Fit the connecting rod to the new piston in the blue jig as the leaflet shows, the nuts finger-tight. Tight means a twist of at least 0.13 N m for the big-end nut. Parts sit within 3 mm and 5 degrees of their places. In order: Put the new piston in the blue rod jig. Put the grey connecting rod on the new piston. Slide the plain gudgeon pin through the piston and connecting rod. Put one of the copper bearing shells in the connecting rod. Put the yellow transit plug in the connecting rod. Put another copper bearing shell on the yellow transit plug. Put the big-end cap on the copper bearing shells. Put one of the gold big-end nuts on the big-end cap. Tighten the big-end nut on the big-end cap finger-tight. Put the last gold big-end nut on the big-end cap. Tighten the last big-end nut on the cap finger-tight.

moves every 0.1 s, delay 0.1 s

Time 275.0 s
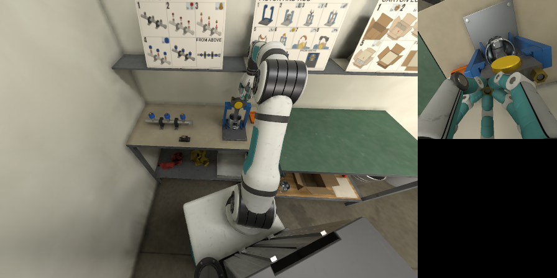C553 R555626425501600500494500600013t500485646i515495646m509512646r491512645l486496646e540545326

R500499499500552500500
R500498499501553500500
R500498499501553500500
R500498499500552500500
R501499500500552500500
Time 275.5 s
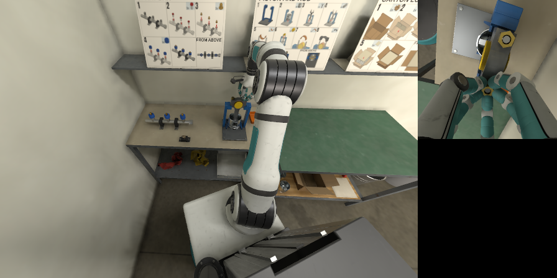C553 R555626425500600499579500562013t500485646i515495646m509512646r491512645l486496646e540545326

R501499499500539500500
R501498499500518500500
hold
Ri489502494m494490494r506492495l512502493
Rm495490495r506493495l511502494
R500498499501499500500t500504498i495501498m497495498r503497498l505501498
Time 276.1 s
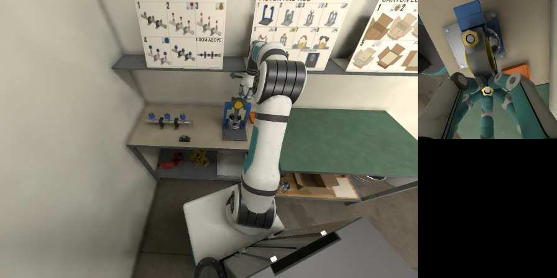C553 R555626425500600499595500531013t500485647i515495646m509512646r492512645l487495646e541545327

R500497499502498500500t500500499i500501500m499500500r499500500l500501500
R500497499501495500500t500499500i501500500m500501500l499500500
R501498499500491500500r500501499
R500499499500478500500t500500499i501500499m501501499r500501499l499500499
R500499499500462500500t500499499r499502499
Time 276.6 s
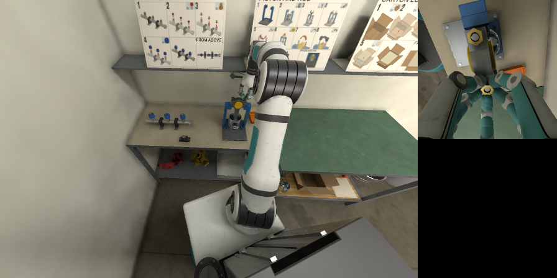C553 R555626425500600500588500547017t500483647i517495646m509513647r491513645l485495646e540544326

R500499499500451500500t500497499i503499499m502503499r498503500l497499499
R500499499500448500500m502502500
R500499499500448500500i501499500l498499500
R500499499500448500500t500499501i500500501r500500501
R501499499500448500500i500500501r500500501l499500501
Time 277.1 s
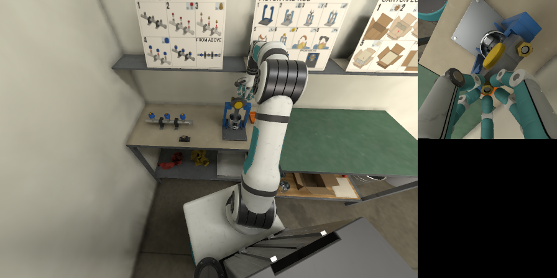C553 R555626425500600501514500599023t500480646i519494646m511516646r489515645l482494646e540544326

R501499498500448500500r500501501l499500501
R500499498500448500500
R500499499500448500500
R500499500500448500500r499501500
R500500499500448500500
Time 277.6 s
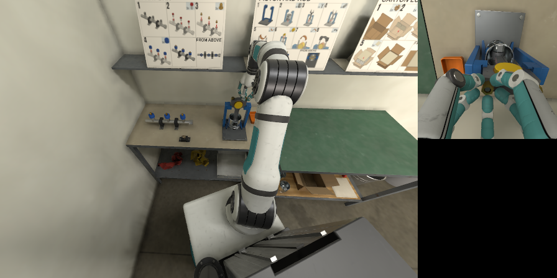C553 R555626425499600500427500568024t500480647i519494646m511516646r489516646l481494647e541545326

R500499499500448500500
R500499499500448500500
R500499499500448500500
R500499499500448500500
R500499499500448500500
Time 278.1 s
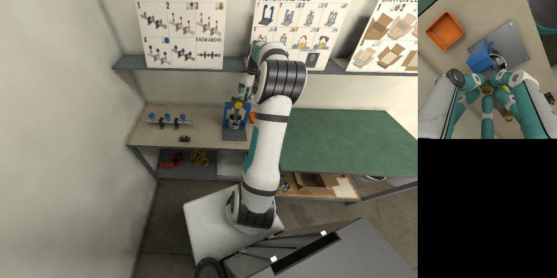C553 R555626425500600499402499478024t500480647i519494646m511516646r488517646l481494647e541545327

R500499499501448500500
R500498499501454500500
R500498498500473500500
hold
hold
